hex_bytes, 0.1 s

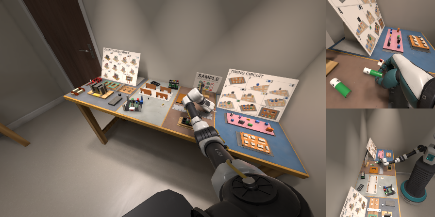R 363 555 627, 22 86 45, 90 0 -44, 4, tips 16 33 124, 15 61 125, 7 43 70, -10 40 62, -21 40 56. Base. Head -30 38. Camera 566, 3 67 74, 100 -4 0

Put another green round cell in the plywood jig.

800800800800800800FFF8008008008008008008018027DF8018007E07FA7FD7E4800800800800800
